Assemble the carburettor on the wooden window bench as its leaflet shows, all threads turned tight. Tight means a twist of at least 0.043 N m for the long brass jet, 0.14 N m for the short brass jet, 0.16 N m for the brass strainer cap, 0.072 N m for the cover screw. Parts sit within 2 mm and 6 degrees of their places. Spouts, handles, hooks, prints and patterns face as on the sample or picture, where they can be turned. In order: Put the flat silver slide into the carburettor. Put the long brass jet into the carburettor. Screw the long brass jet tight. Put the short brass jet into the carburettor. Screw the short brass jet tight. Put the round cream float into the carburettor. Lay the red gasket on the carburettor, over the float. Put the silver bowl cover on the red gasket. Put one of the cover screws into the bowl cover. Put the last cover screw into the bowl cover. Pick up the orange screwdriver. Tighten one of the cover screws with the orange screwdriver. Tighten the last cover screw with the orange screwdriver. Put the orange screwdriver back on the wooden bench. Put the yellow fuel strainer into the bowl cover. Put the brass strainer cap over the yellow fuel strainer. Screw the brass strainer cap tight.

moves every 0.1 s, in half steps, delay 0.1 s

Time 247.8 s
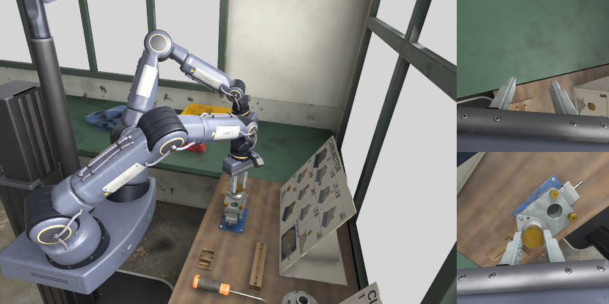C531 R516666468500600500418500443032e465584413 L528655536528595511587480455054e442563532

R499496499500616500500
R499496499499616501500
R497496500499614501500
R497496500500616500500
R497496500500614500500
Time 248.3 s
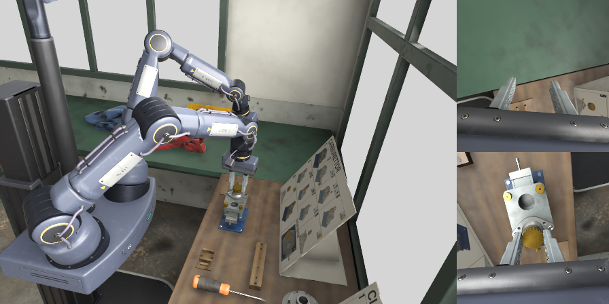C531 R516666468500600500410500544032e461581419 L528655536528595511587480455054e442563532

R497496500500616500500
R497496500500616500500
R497496500500616500500
R497496500500614500500
R497496500500616500500
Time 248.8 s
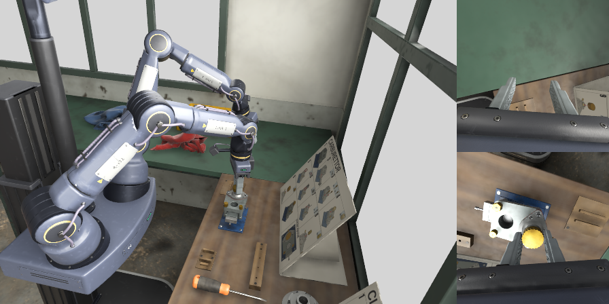C531 R516666468500600500494500600032e456580425 L528655536528595511587480455054e442563532

R497496500500614500500
R497496500500614500500
R497496500500616500500e482506533
R497496500501616501500
R497496500501614501500
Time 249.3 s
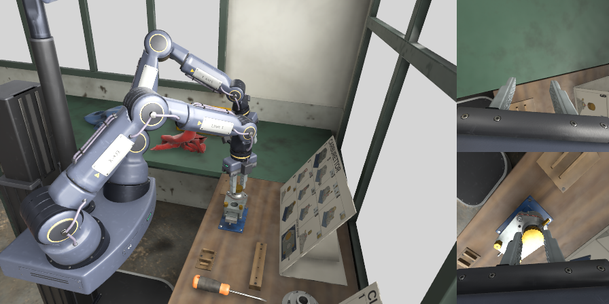C531 R516666468500600500585500553032e451580433 L528655536528595511587480455054e442563532

R497496500500614500500
R497496500499616501500
R497496500500616500500
R497496500500614500500
R497496500500588500500
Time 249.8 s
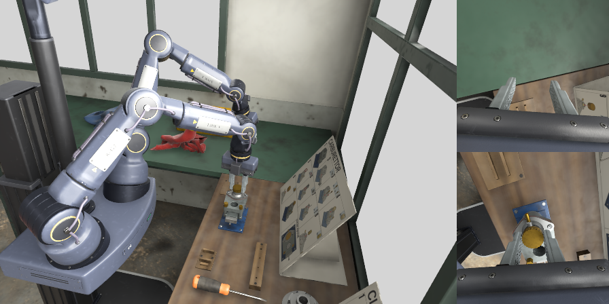C531 R516666468500600500588500452032e447582440 L528655536528595511587480455054e442563532

R497496500500546500500
hold
hold
R497496500500498500513
hold
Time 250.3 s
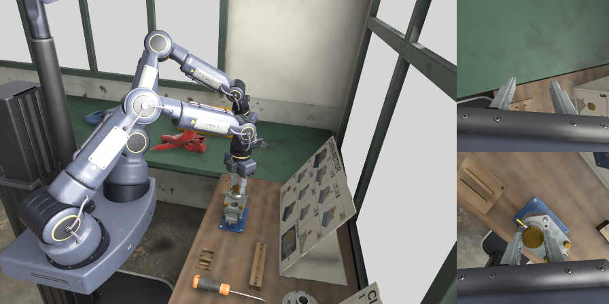C531 R516666468500600500561500421032e446583443 L528655536528595511587480455054e442563532

hold
hold
R499500496500492500500
R499500496500452500500
R497500497500410500500
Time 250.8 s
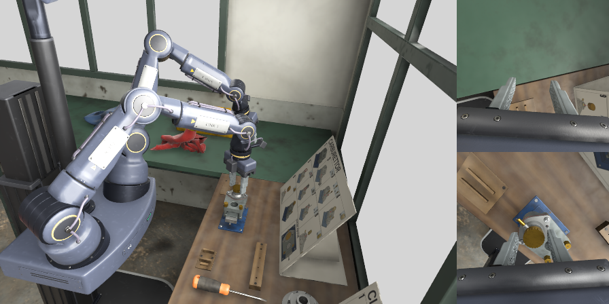C531 R516665468500600500563500422045e446583443 L528655536528595511587480456054e442563532

R499500499500388500500
R499498499501384501500
R499498499503384500500
R497498497501384499500
R496498499501384499500e513496482
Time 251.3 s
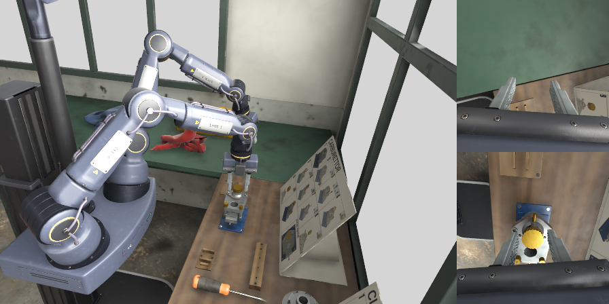C531 R516665468500600500600500507045e450580435 L528655536528595511587480455054e442563532

R497498500500384500500
R499498499500386500500
R497498497500384500500
R497498497500384500500
R497500500500386500500
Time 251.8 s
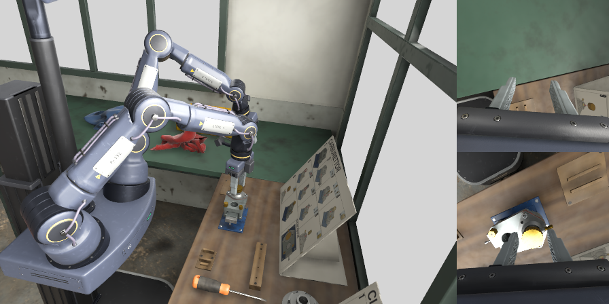C531 R516665468500600500541500591045e454579429 L528655536528595511587480456054e442563532

R499500499501386499500
R499498499501386499500
R497498497500384500500
R499498499500384500500
R499498499500384500500
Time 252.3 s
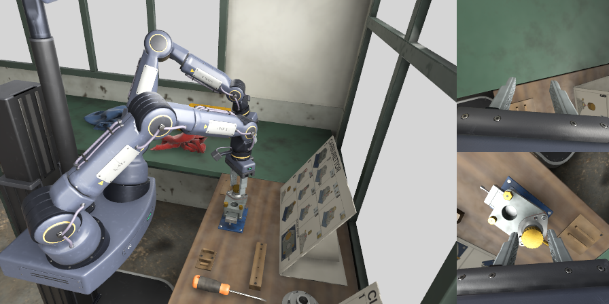C531 R516666468500600500440500580045e458580422 L528655536528595511587480455054e442563532

R499498499501382499500
R496500499501384499500
R497498497500386500500
R499498499500384500500
R499498499500390500460
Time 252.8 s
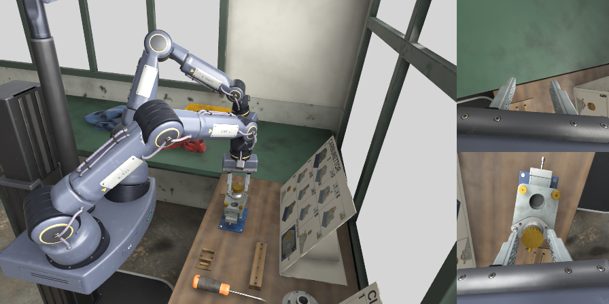C531 R516666468500600500401500486045e463583415 L528655536528595511587480455054e442563532

R497500500501434499460
R497500500501474499460
R496498499500496500460
hold
hold
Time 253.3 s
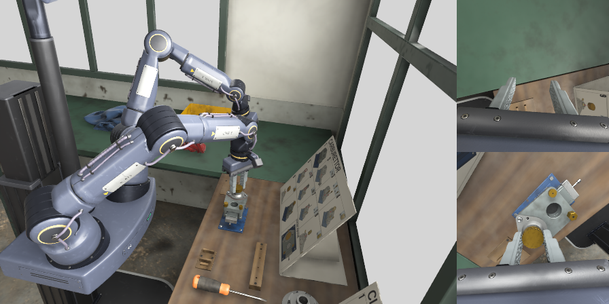C531 R516666468500600500421500438032e465584413 L528655536528595511587480455054e442563532

R499498499500508500500
R499498499500548500500
R499498499500592500500
R499498499500612500500
R499498499500616500500
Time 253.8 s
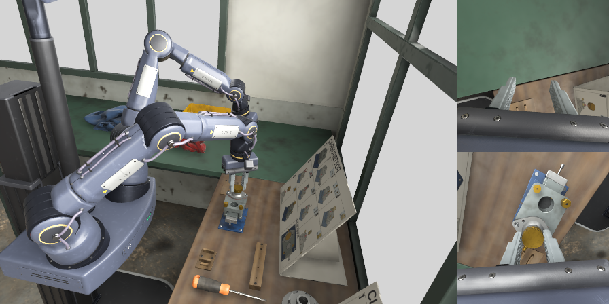C531 R516666468500600500402500478032e464583414 L528655536528595511587480455054e442563532

R497498500500618500500
R497498500499618501500
R497498500499616501500
R497498500500616500500
R497498500500618500500
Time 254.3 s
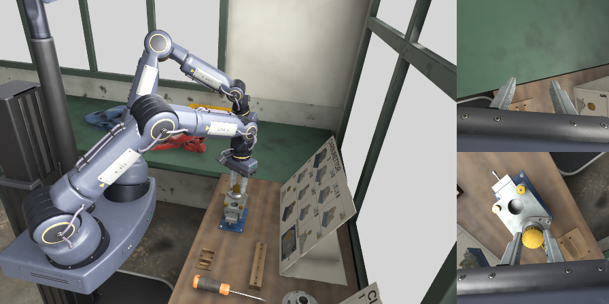C531 R516666468500600500434500575032e459581421 L528655536528595511587480455054e442563532

R497498500500616500500
R497498500500616500500
R497498500500614500500
R497498500500616500500
R497498500500616500500
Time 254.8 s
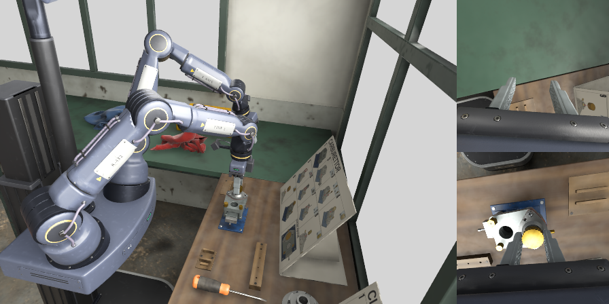C531 R516666468500600500535500594032e455580427 L528655536528595511587480455054e442563532

R497498500500614500500
R497498500500616500500
R497498500500618500500
R497498500500616500500
R497498500500614500500
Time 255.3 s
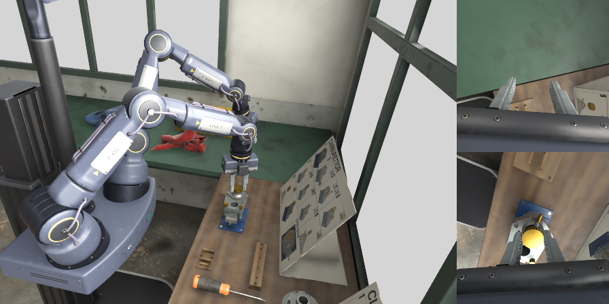C531 R516666468500600500599500514032e450580434 L528655536528595511587480455054e442563532

R497498500500616500500
R497498500500616500500e485514535
R497498500500606500500
R497498500500566500500
R497496500501526501500
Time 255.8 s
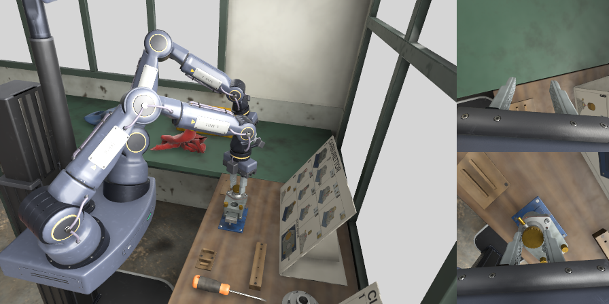C531 R516666468500600500565500424032e446582443 L528655536528595511587480455054e442563532

hold
hold
R497496500500498500513
hold
hold
hold
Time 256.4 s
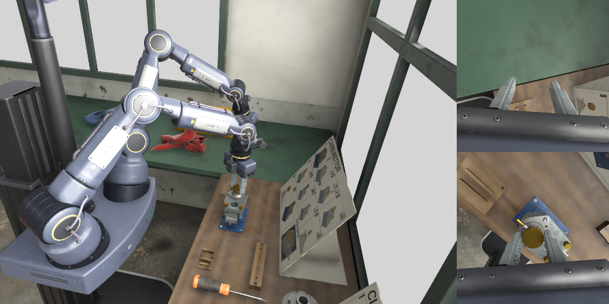C531 R516666468500600500561500421042e445583443 L528655536528595511587480455054e442563532

R497500497500492500500
R499500496500452500500
R499500496500410500500
R499500499500388500500
R497498500500386500500
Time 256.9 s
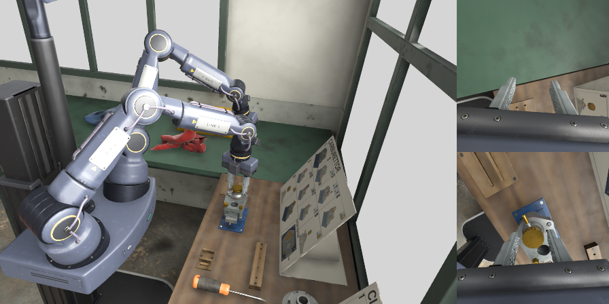C531 R516666468500600500589500455045e447582441 L528655536528595511587480455054e442563532

R499498499500384500500
R499498499501386501500
R499498499501384501500
R497498497501386499500
R497498497501382499500
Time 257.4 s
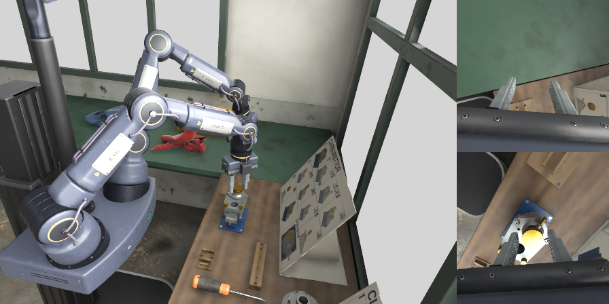C531 R516666468500600500582500557045e452580433 L528655536528595511587480455054e442563532

R496498499500384500500
R499500499500386500500
R499500499500384500500
R499498499500384500500
R499498499501384499500
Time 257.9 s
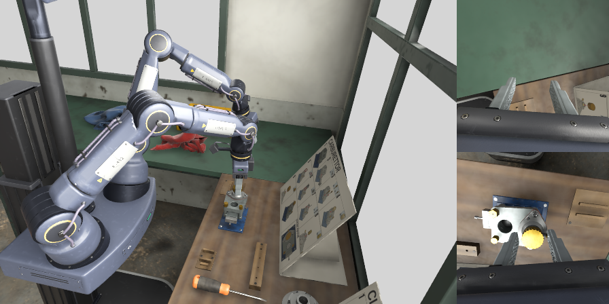C531 R516666468500600500490500599045e456580426 L528655536528595511587480455054e442563532

R497498497501384499500
R497498497500386500500
R497498500500386500500
R497500500500386500500
R499500499500384500500
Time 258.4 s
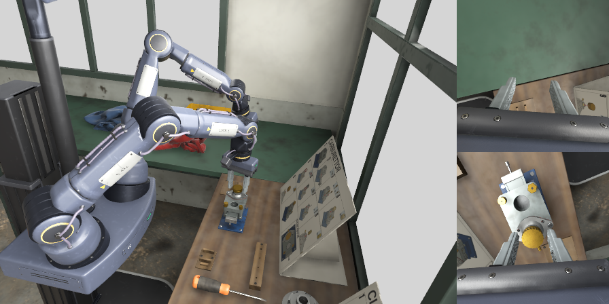C531 R516666468500600500407500538045e461581419 L528655536528595511587480455054e442563532

R499498499500386500500
R497498497501382499500
R497498497501390499460
R499498499500430500460
R497500500500476500460
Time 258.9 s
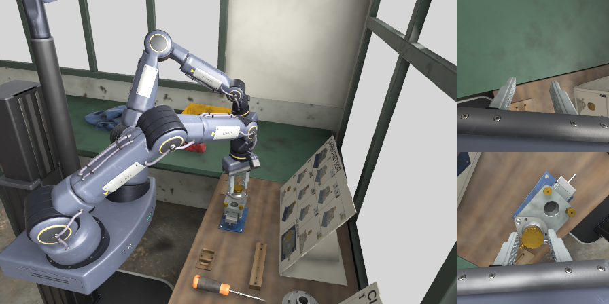C531 R516666468500600500418500442045e465584412 L528655536528595511587480455054e442563532

hold
hold
R499498499500500500465
R499498499500508500500
R499498499500548500500
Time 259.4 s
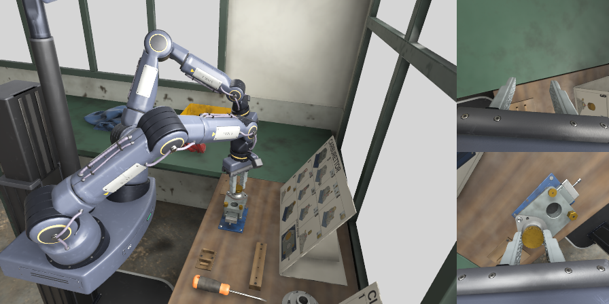C531 R516666468500600500421500439032e466585412 L528655536528595511587480455054e442563532

R499498499500590500500
R499498499500610500500
R499498499500612500500
R497498497500614500500
R497498497500614500500
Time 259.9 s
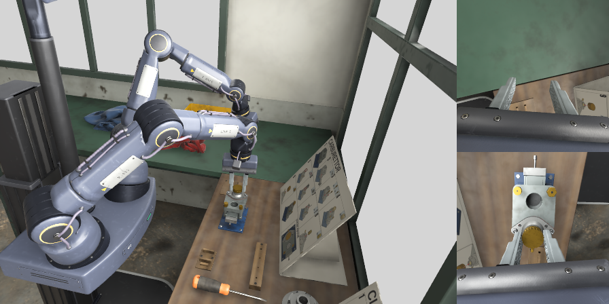C531 R516666468500600500402500519032e463582416 L528655536528595511587480455054e442563532

R497498497499616501500
R496498499499614501500e482496533
R496498499500614500500
R496498499500614500500
R496498499500612500500
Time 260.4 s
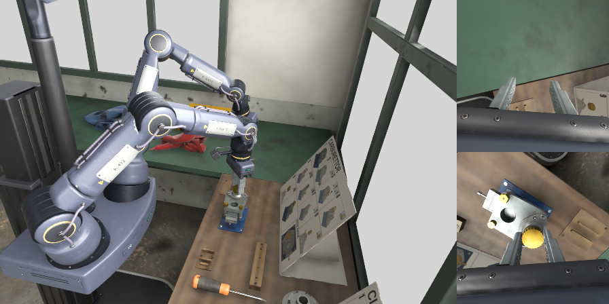C531 R516666468500600500468500595032e458580423 L528655536528595511587480455054e442563532

R496498499500616500500
R496498499501614501500
R497498500501612501500
R496498501500614500500
R496498501500612500500
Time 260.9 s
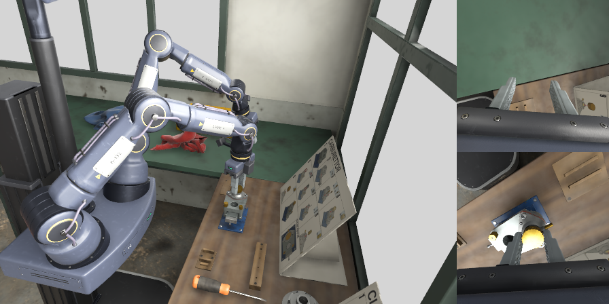C531 R516666468500600500567500574032e453579430 L528655536528595511587480455054e442563532

R496498501500612500500
R496498501500614500500
R496498501501616501500
R497498500501608501500
R497498500500570500500
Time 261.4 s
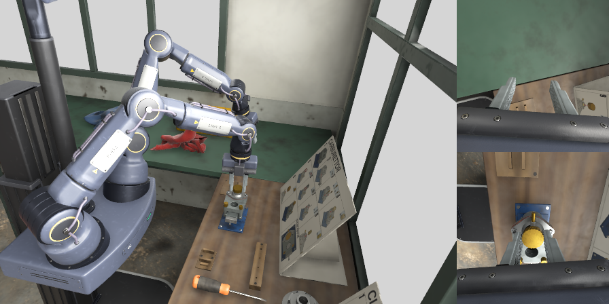C531 R516666468500600500598500481032e449580437 L528655536528595511587480455054e442563532

R499498501500528500500
R497498500
hold
R497498500500504500515
hold
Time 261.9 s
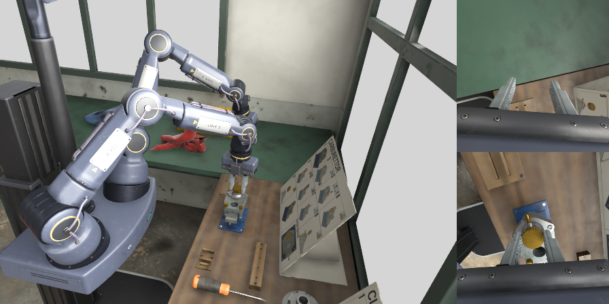C531 R516666468500600500592500462032e448581439 L528655536528595511587480455054e442563532

hold
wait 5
R497498497
hold
hold
hold
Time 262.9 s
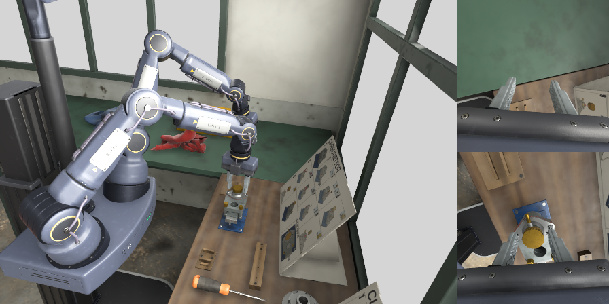C531 R516666468500600500592500460047e448581439 L528655536528595511587480455054e442563532

R497492497
R497486497
R499476499
R497466500
R492458500
R482456502
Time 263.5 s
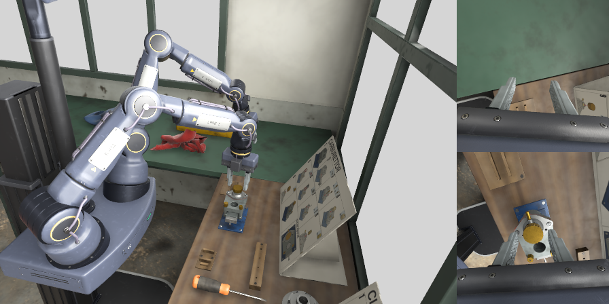C531 R516661468500600500592500460047e447580438 L528655536528595511587480455054e442563532

R465462504
R449470509
R438480512e451472505
R438488512e452476506
R451492510
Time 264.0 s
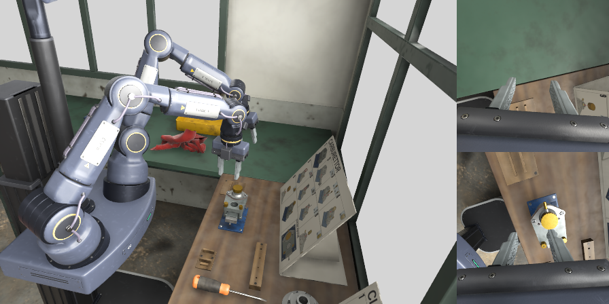C531 R506653470500600500592500460047e438573438 L528655536528595511587480456054e442563532

R469494506
R484498501
R493498499
hold
hold
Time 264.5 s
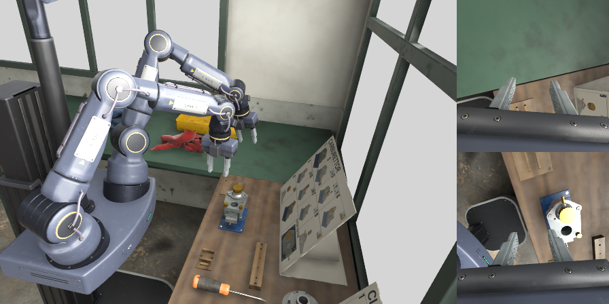C531 R499652472500600500592500460047e432570438 L528655536528595511587480455054e442563532

hold
hold
hold
hold
hold
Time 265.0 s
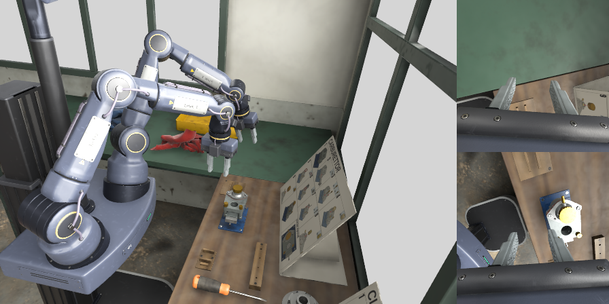C531 R499652472500600500592500460047e432570438 L528655536528595511587480455054e442563532

hold
hold
hold
hold
hold
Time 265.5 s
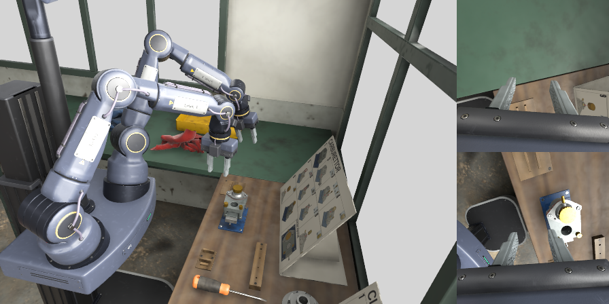C531 R499652472500600500592500460047e432570438 L528655536528595511587480455054e442563532

done
